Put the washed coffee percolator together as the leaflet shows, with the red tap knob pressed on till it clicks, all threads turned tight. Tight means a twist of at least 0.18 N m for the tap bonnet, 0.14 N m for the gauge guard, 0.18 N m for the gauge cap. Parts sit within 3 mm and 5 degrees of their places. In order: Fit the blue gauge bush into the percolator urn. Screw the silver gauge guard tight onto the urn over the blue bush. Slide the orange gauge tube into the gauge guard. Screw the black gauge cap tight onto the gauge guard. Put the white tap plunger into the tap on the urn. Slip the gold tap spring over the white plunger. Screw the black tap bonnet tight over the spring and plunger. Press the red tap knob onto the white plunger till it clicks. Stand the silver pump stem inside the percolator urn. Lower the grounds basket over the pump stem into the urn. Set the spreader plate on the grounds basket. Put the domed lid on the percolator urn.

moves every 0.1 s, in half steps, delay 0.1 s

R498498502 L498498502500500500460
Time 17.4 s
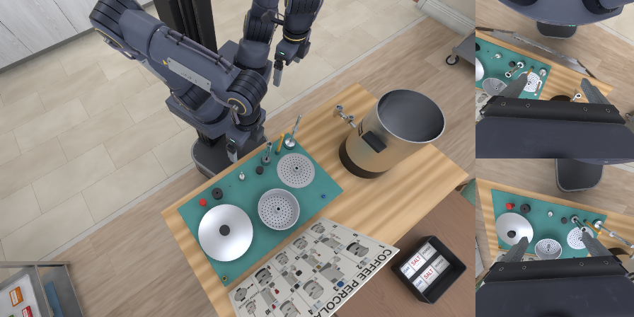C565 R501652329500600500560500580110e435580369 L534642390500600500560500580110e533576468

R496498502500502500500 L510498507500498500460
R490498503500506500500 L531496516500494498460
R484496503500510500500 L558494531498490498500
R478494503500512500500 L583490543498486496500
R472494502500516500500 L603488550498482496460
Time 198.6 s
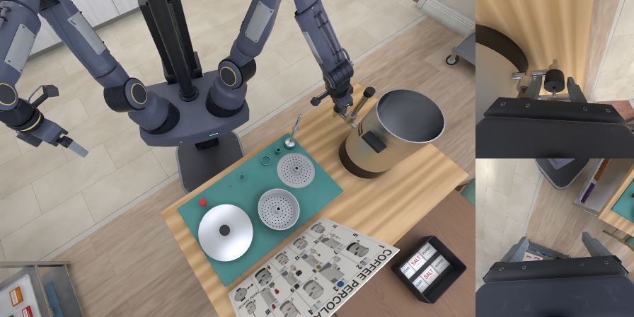C565 R371647328500600500591500458110e374580406 L594690390538592513468500595050e527581415

hold
L498500502500500500461
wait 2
L500500502500516500500
L500500502500542500500
L500500502500562500500
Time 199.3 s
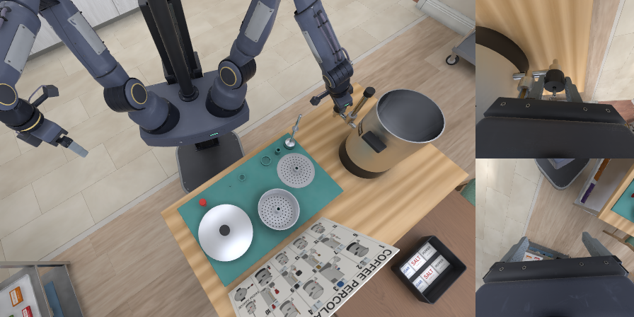C565 R371647328500600500591500458110e374580406 L594690390539592511473500596039e526581415

L498500502500564500500
L498500502500554500500
L498500502500548500500
L498500502500544500500
L498500502500544500500
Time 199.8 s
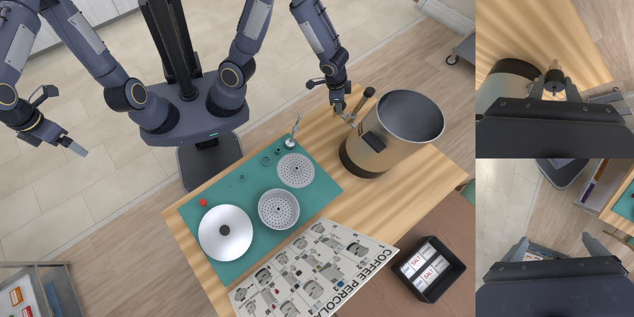C565 R371647328500600500591500458110e374580406 L594690390539592490525500597039e523580418

L500500502500546500500
L500500502500548500500
L500500502500548500500
L500500502500548500500
L500500502500560500500
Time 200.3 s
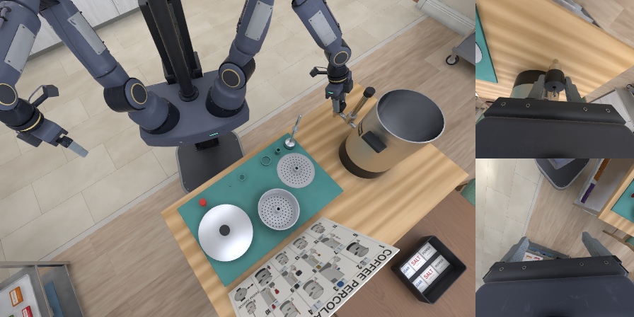C565 R371647328500600500591500458110e374580406 L594690390531592474564500577039e524580418

L500500502500576500500
L500500502500590500500
L500500502500596500500
L500500502500602500500
L500500500500604500500
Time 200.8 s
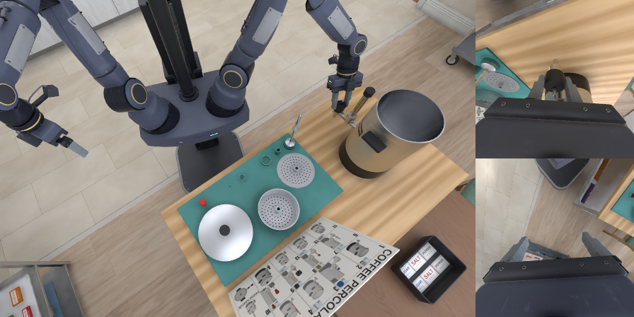C565 R371647328500600500591500458110e374580406 L594690390506591460599500514039e533584415

L500500500500604500500
L500500500500602500500
L500500502500586500500
L500500502500548500500
hold
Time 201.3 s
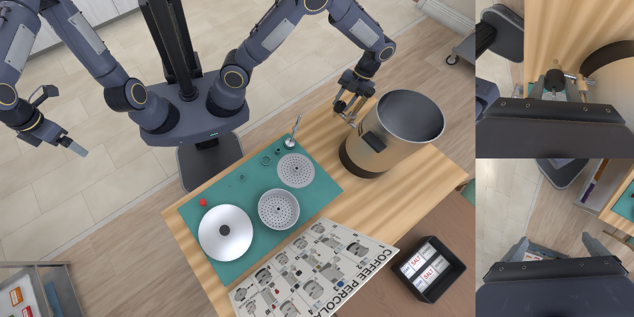C565 R371647328500600500591500458110e374580406 L594690390471591472570500429039e546592411

hold
L500500502500500500511
hold
hold
hold
L498498500500496500500
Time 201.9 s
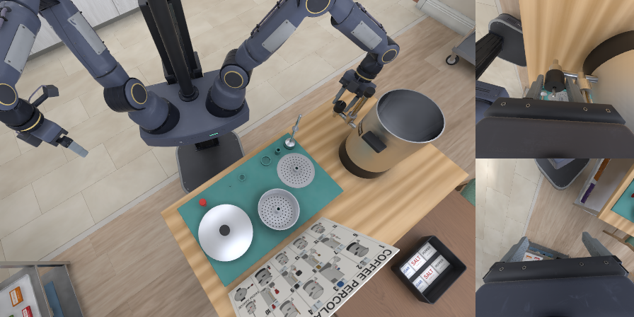C565 R371647328500600500591500458110e374580406 L594691390470591474566500425050e547593411

L498498498500464500500
L498498500500424500500
L498498502500400500500
L498496500500398500500
L498496500500398500500
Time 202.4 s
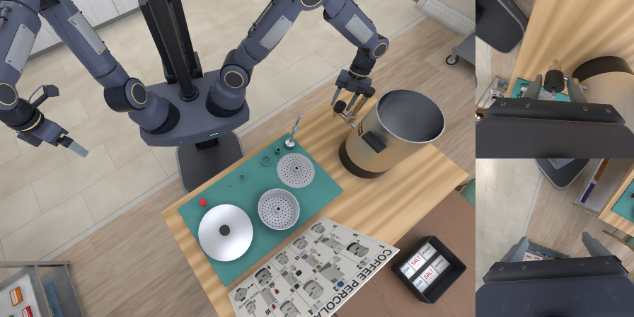C565 R371646328500600500591500458110e374580406 L594691390485591462593500464050e541589413

L498498500500396500500
L498498500500400500500
L498498500500408500500
L500498502500420498500
L500498500500436498500
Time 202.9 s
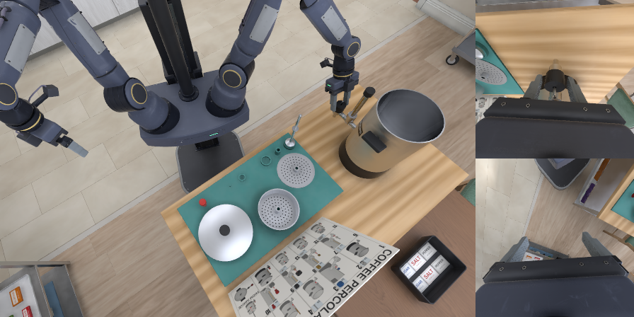C565 R371647328500600500591500458110e374580406 L594691390521592466584500554050e527581417

L500500500500448500500
L500500500500452502500
L498500500500452502500
L498498500500454500500
L500498502500454500500
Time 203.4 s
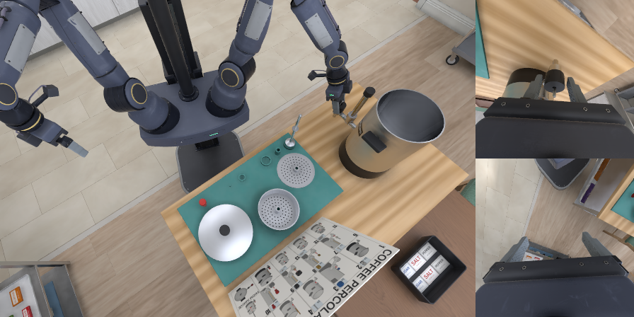C565 R371647328500600500591500458110e374580406 L594691390536592481547500588050e523580418

L500498502500454500500
L500500500500454500500
L500500502500448500500
L500498502500438500500
L500498500500432498500
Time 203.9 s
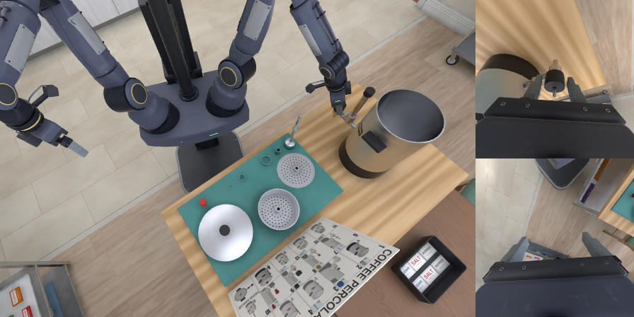C565 R371647328500600500591500458110e374580406 L594691390540592499504500600050e524580417

L500498500500446498500
L500500502500474500500
L498500502
hold
hold
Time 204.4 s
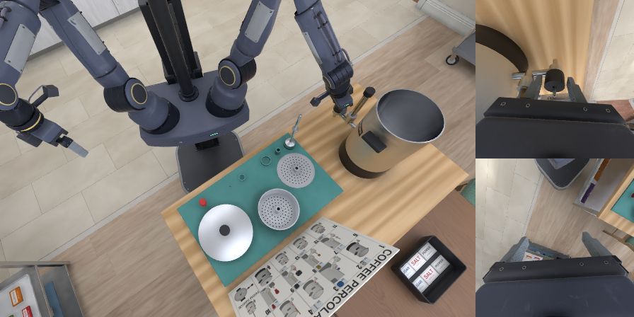C565 R371647328500600500591500458110e374580406 L594690390538591513468500595050e527581414

L498498502500500500460
L498500502500500500460
L500500500500500500460
hold
L500498500498500500460
L498498502498500500490
L498498502500514500490
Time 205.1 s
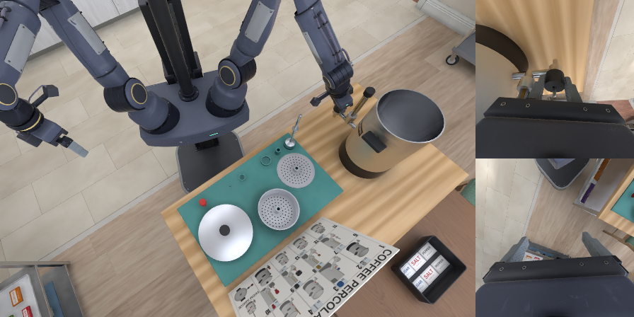C565 R371647328500600500591500458110e374580406 L594690390538591513468500595038e527581414

L498498502500540500490
L498500500498558500500
L498500500498562500500
L498500500498556500500
L498500500500548500500
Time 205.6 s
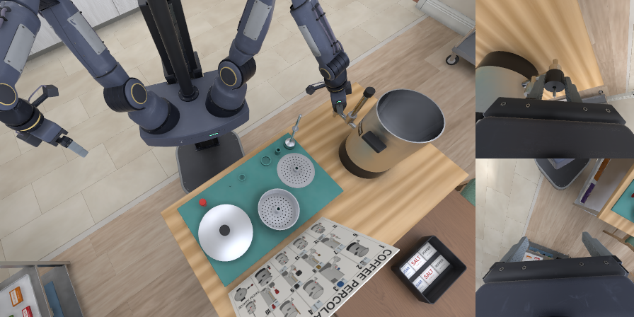C565 R371647328500600500591500458110e374580406 L594690390540591496510500599038e524580417

L498500500500544500500
L498500502500544500500
L498500502500546500500
L498500502500548500500
L498500502500550500500
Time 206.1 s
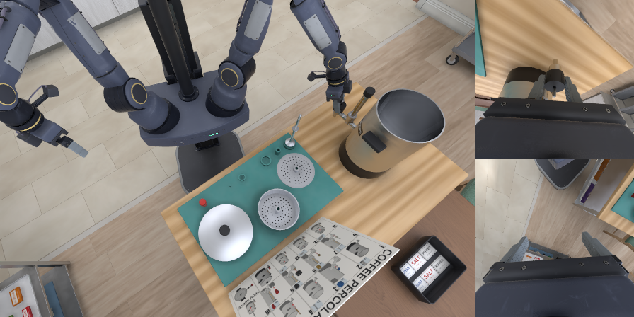C565 R371647328500600500591500458110e374580406 L594690390535591480551500586038e523580418

L498500500500552500500
L498500500500550500500
L498500500500564502500
L498500500500584502500
L498500500500600500500
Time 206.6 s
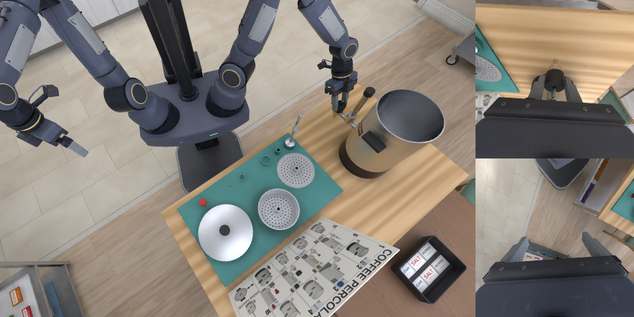C565 R371647328500600500591500458110e374580406 L594690390519591464588500547038e527581417

L498500500500608500500e562532490
L498500502500606500500
L500500502500586500500
L500500502500566500500
L500500502500548500500
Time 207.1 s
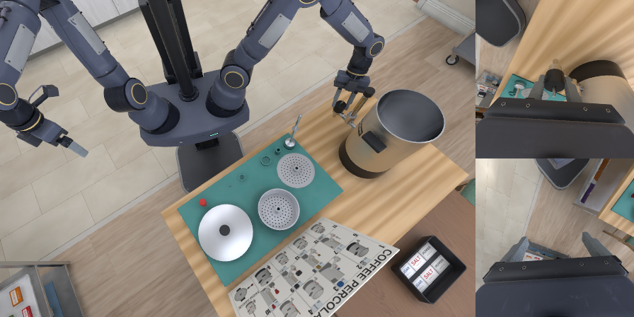C565 R371646328500600500591500458110e374580406 L594691390484591462592500461038e541588413

L500500502500534500500
hold
hold
L500500502500502500512
hold
hold
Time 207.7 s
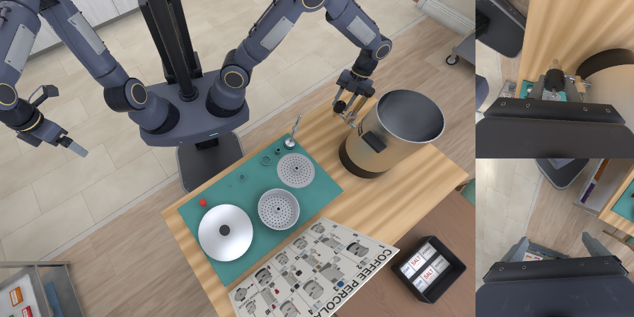C565 R371647328500600500591500458110e374580406 L594691390477591466583500444038e544591412

hold
L498498502500502500500
L498498500
hold
hold
L498476500
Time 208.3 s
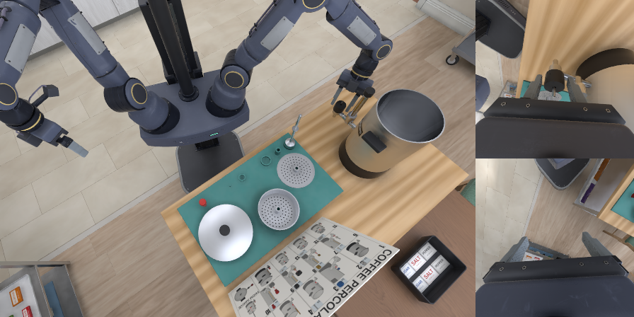C565 R371647328500600500591500458110e374580406 L594691390477591466582500443050e544591412

L494452500
L472440498502498500500
L442442493502494500500
L407460489504490498500
L379480485504486498500
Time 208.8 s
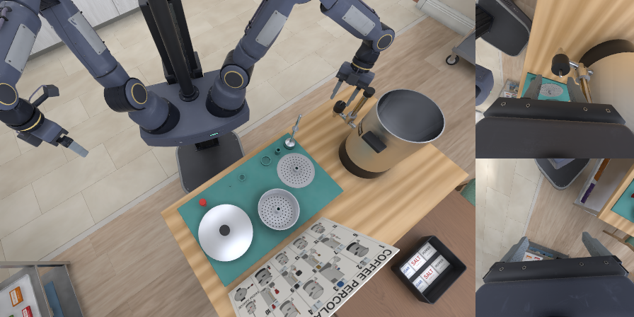C565 R371646328500600500591500458110e374580406 L588680389478592467583500445050e535585415

L369492484504486498500
L367494482504486500500
L371494482504486500500
L371494482506488500500e382496539
L370494476506486500500e380504535
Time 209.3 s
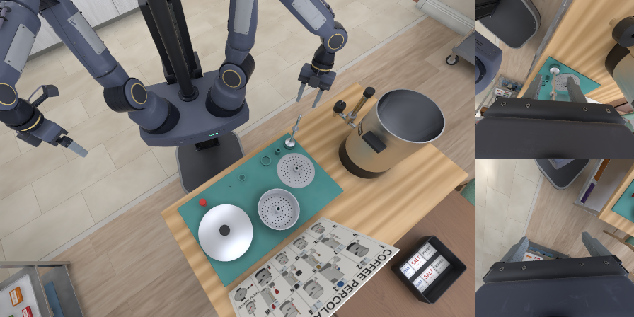C565 R371647328500600500591500458110e374580406 L554677384484593468590500456050e504576426

L372496469506486500500e386514537
L375498459504486500500e400520536
L379500449504486500500e414524531
L388502438504486500500e441520519
L390506428504484500500e467512510
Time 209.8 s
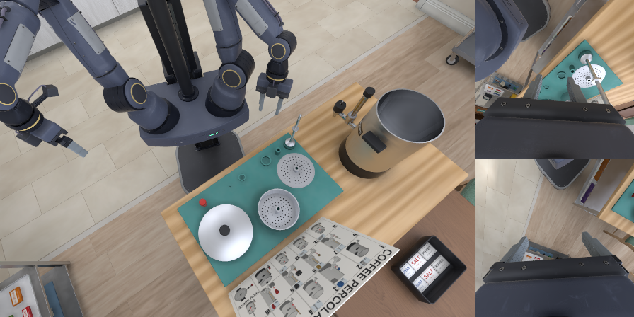C565 R371647328500600500591500458110e374580406 L519676375490595471595500469050e474580435

L403506424504484502500e499498490
L413506419504486502500e508488465
L421506412502488502500e498484438
L424508406502488502500e473492417
L430508400502488504500e460500404
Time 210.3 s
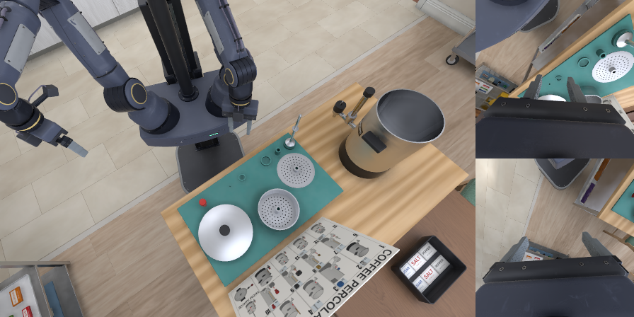C565 R371647328500600500591500458110e374580406 L494678354497597476598499483050e469580429

L429510390502488504500e468504396
L429512382502488504500e472510391
L431512382502486504500e460526396
L433512384502486502500e448540401
L433514384502488502500e446552403
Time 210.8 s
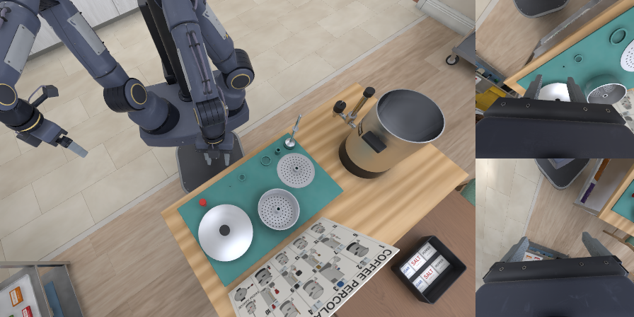C565 R371647328500600500591500458110e374581406 L477682329499598480600499494050e456584401

L438524393502490504500
L453542417500492504500
L471550444500494502500
L484546471
L493530488
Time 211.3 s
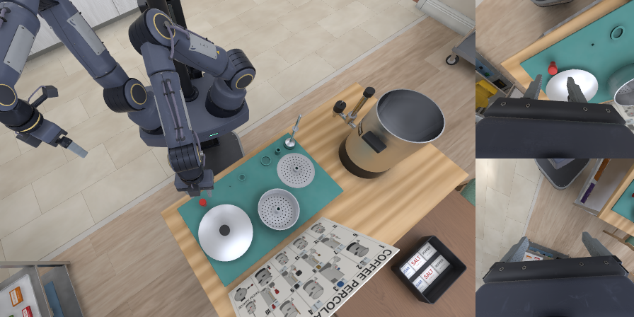C565 R371647328500600500591500458110e374581406 L462693302502599484600499505050e444599379

L498512498
L498500500498500502500
L500496500
hold
hold
